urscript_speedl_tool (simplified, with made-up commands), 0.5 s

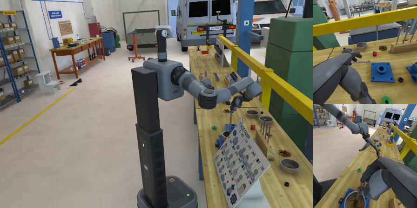R 461 649 1397, -42 91 4, 11 1 99, 13, tips 17 26 124, 24 50 119, 6 63 123, -13 40 66. L 456 758 1712, -3 90 -43, -99 -10 -14, 96, tips 17 37 106, 32 -130 106, 6 -131 107, -20 -131 104. Base. Camera 933, -3 38 92, 100 7 0

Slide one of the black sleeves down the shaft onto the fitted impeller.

right: speedl(in_tool([0.000, 0.000, 0.000, 0.00, 0.00, 0.00]), a=5)
right: rq_move(132)
right: set_thumb([0.000, 0.000, 0.000])
right: set_index([0.000, 0.000, 0.000])
right: set_middle([0.000, 0.010, 0.003])
right: set_ring([0.000, 0.000, 0.000])
left: speedl(in_tool([-0.014, -0.010, -0.002, -0.01, 0.01, 0.00]), a=5)
left: rq_move(0)
left: set_thumb([0.000, 0.000, 0.000])
left: set_index([0.000, 0.000, 0.000])
left: set_middle([0.000, 0.000, 0.000])
left: set_ring([0.000, 0.000, 0.000])
set_base([0.002, 0.000, 0.049])
